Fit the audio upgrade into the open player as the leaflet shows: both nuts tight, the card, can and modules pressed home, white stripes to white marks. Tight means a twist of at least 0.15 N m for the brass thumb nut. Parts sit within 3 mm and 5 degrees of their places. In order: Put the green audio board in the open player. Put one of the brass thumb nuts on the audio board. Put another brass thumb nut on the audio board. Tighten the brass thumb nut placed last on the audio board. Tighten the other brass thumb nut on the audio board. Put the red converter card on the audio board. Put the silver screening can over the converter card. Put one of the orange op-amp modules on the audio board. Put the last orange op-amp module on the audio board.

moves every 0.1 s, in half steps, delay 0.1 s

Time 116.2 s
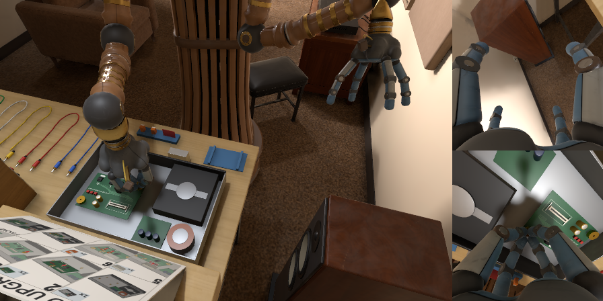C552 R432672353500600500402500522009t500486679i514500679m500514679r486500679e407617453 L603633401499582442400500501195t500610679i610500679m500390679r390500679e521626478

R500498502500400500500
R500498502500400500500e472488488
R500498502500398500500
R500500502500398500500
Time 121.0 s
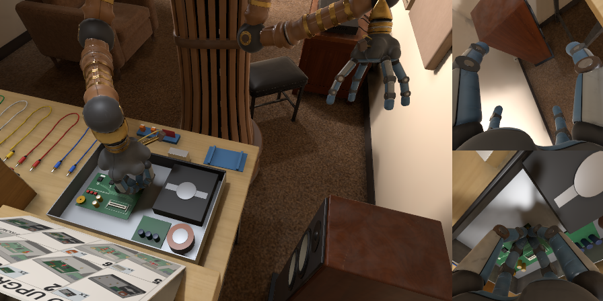C552 R432675353500600500464501407009t500486679i514500679m501515679r485500679e397613451 L603633401499582442400500501195t500610679i610500679m500390679r390500679e521626478

R502510502498604500500e531512509
R502510502498604502500t500499500m499500500e529510508
R502510502500604500500e527510506
R502508502500604500500t500498500r502500499e527510506
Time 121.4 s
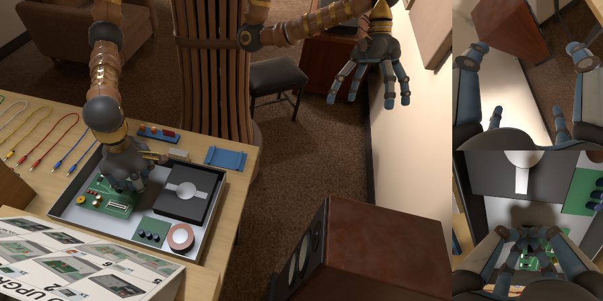C552 R432675353500600500409500459009t500487679i514502679m500516680r485501679e403615452 L603633401499582442400500501195t500610679i610500679m500390679r390500679e521626478

R502508502500604500500i502500501m499499499e527508508
R502508502498604500500r502499499e525508507
R500508502498604502500i503499501m499498499
R500508502500604502500t500501500i503498502r502497499
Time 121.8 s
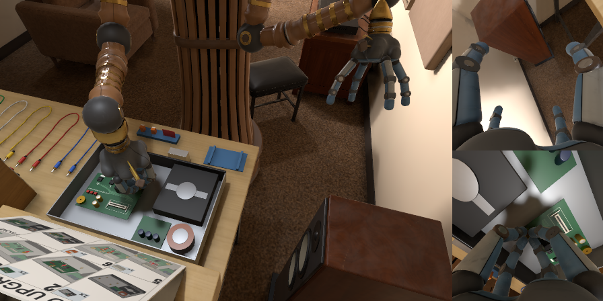C552 R432675353500600500406500535012t500485679i514502679m500516679r485502679e409617454 L603633401499582442400500501195t500610679i610500679m500390679r390500679e521626478

R502508502500604500500m499497499r503497499
R502508502500590500500
R502508502500552500500i502498502r502497500
Ri502497501m498496498r502497499
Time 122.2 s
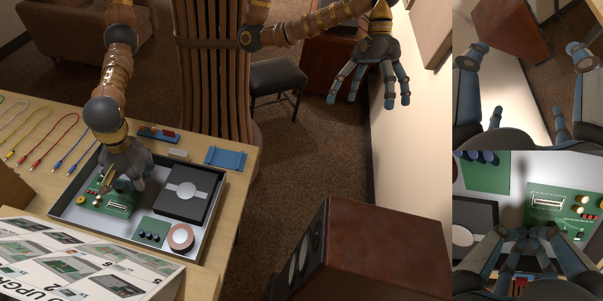C552 R432675353500600501449500586010t500486679i514502679m501516679r486501679e413618454 L603633401499582442400500501195t500610679i610500679m500390679r390500679e521626478

Ri502497501r502496499
hold
R500506502i502496501m498497499
R500494502
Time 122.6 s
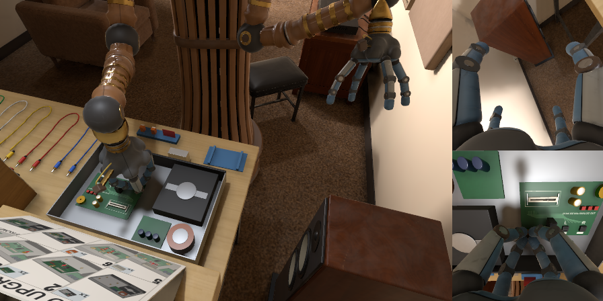C552 R432675353500600501451499587009t500486679i515502679m500515679r486501679e413618454 L603633401499582442400500501195t500610679i610500679m500390679r390500679e521626478

R502484502498488500500r501497499
R500486502498450500500i500499500m499497499r500499500e483494494
R497494504500416500500i499502499m501500500r499501500e475492491
R498498502500402500500i498502499
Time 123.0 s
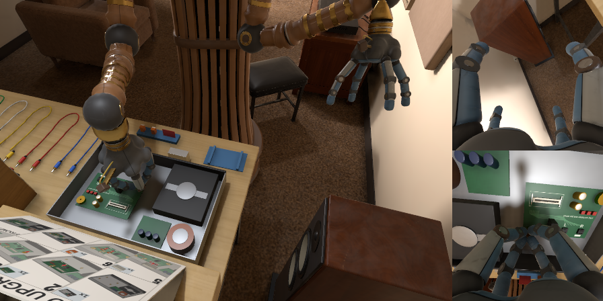C552 R432673353500600500437500578007t500486679i516498680m499513678r487498678e412618454 L603633401499582443400500501195t500610679i610500679m500390679r390500679e521626478

R500498502500398500500m501502500r499502500
R500498502500398500500
R500498502500400498500e471490490
R500498502500400498500
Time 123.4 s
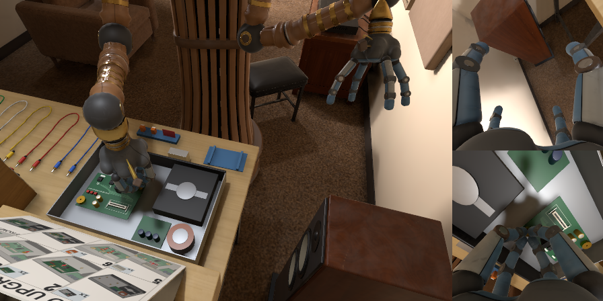C552 R432673353500600500400500503009t500486679i514500679m500514678r486500678e406616453 L603633401499582442400500501195t500610679i610500679m500390679r390500679e521626478

R498498502500398500500
R500500502500398500500e472486488
R500498502500400500500
R498498502500398498500
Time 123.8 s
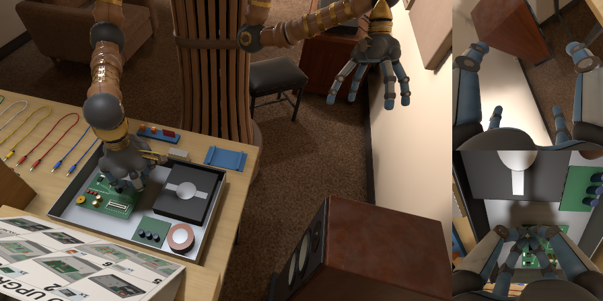C552 R432673353500600500426499432009t500486679i514500679m500514678r486500678e399614452 L603633401499582442400500501195t500610679i610500679m500390679r390500679e521626478

R500498502502396498500e468482485
R500498502500394500500
R500498502500394500500
R500498502500394500500e463476480
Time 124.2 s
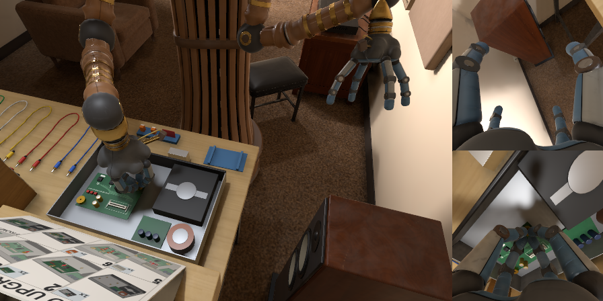C552 R432673353500600500497500400009t500486679i514500679m500514678r486500678e393611450 L603633401499582442400500501195t500610679i610500679m500390679r390500679e521626478

R500498502500394500500
R500498502500394498500
R500498502502394498500
R500498502500394500500e464466476
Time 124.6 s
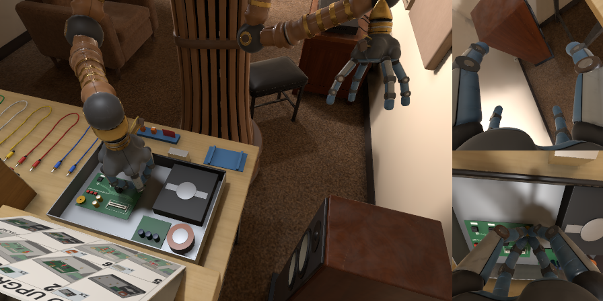C552 R432673353500600500571500429009t500486679i514500679m500514678r486500678e385606446 L603633401499582442400500501195t500610679i610500679m500390679r390500679e521626478

R500498502500394500500
R500498502500394498500
R500498502500394498500
R500498502500394500500
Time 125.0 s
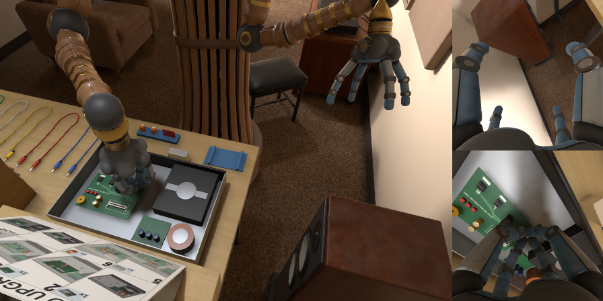C552 R432673353500600500600500503009t500486679i514500679m500514678r486500678e377599442 L603633401499582442400500501195t500610679i610500679m500390679r390500679e521626478

R500496502500394500500e471458472
R500496502500396500500
R500498502500398498500
R502498502500400498500
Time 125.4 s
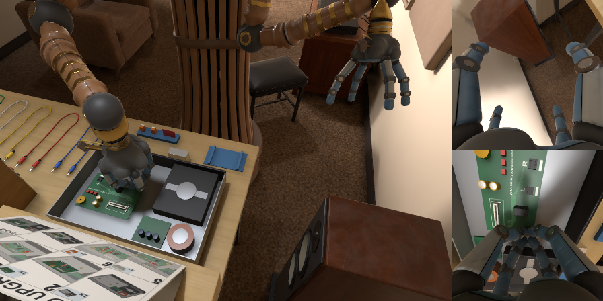C552 R432673353500600500568500574009t500486679i514500679m500514678r486500678e371591437 L603633401499582442400500501195t500610679i610500679m500390679r390500679e521626478

R500496502500400500500
R500502502500422500500
R500510502500462498500
R502514502
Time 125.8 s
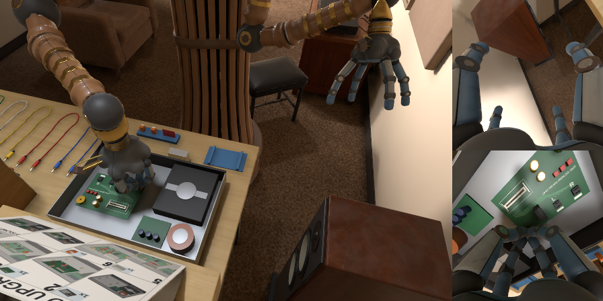C552 R432673353499600500514500599009t500486679i514500679m500514678r486500678e369586434 L603633401499582442400500501195t500610679i610500679m500390679r390500679e521626478

R502512502e505500495
R502508502
Rm500500501
hold
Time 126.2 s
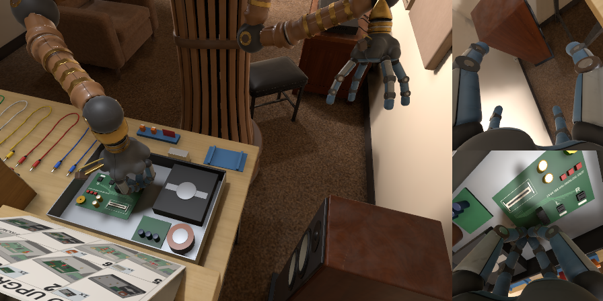C552 R432675353500600500509500600009t500486679i514500678m500514678r485500678e369585434 L603633401499582442400500501195t500610679i610500679m500390679r390500679e521626478

Ri501500501r501500501
hold
R502510502500524500500
R502510502500566500500m500500501
R502510502500594500500r500499500
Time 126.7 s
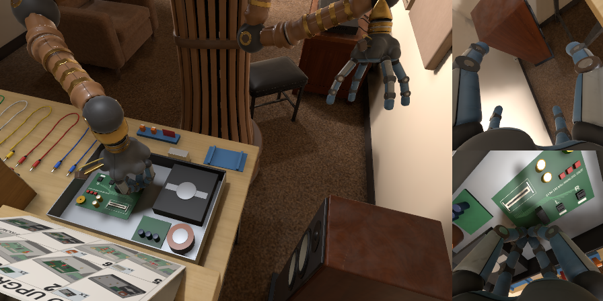C552 R432675353500600501523499597009t500486679i514500679m501514679r486501679e370588435 L603633401499582442400500501195t500610679i610500679m500390679r390500679e521626478

R502510502500602502500i500501501m499501501r499499500
R502510502500604502500
R502510502498606500500e528536520
R502510502498608500500i501502501e528534520
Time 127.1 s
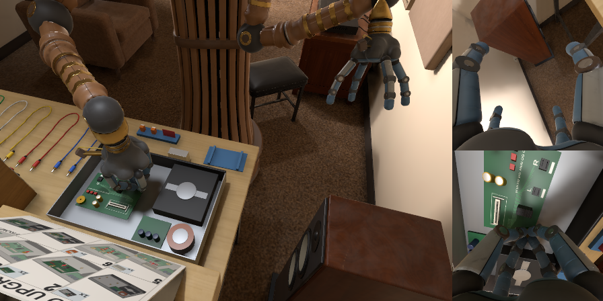C552 R432675353500600501584499555008t500486679i514499679m501513679r486500679e375596440 L603633401499582442400500501195t500610679i610500679m500390679r390500679e521626478

R502510502500608500500
R502510502500610502500i501503501m499502501
R502510502500610502500
R502510502500608502500
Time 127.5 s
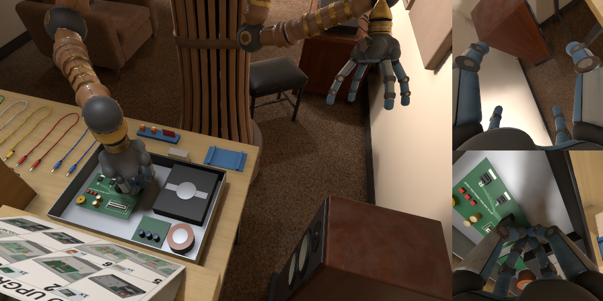C552 R432675353500600501597500477008t500486679i514499679m500513679r486500679e382603444 L603633401499582442400500501195t500610679i610500679m500390679r390500679e521626478

R502510502500608500500t500499500m499503501e536528516
R502510502498610500500i502504501e534526515
R502510502500610502500r500501500
R502510502500608502500
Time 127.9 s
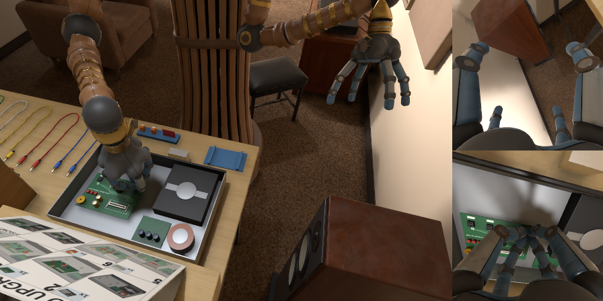C552 R432675353501600500550500413010t500485679i513499679m499515679r486499679e389609448 L603633401499582442400500501195t500610679i610500679m500390679r390500679e521626478

R502508502500608502500t500500501m500501500
R502508502500608500500i503505501m501501500e534518511
R502508502500606500500m501500500e529514508
R502508502500604502500m501499500r501501500e531514509
